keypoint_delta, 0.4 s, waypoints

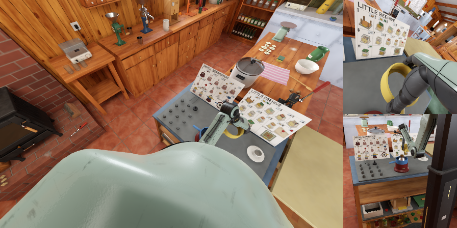R 427 726 335, 0 100 0, 99 0 -12, 115, tips 19 -13 146, 27 129 146, 5 127 149, -16 123 146. Base. Camera 941, 0 85 52, 100 0 0

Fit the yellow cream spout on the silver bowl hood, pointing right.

R476494495508499460489500539t497510502i499491503m501490501r500498501 B500500500
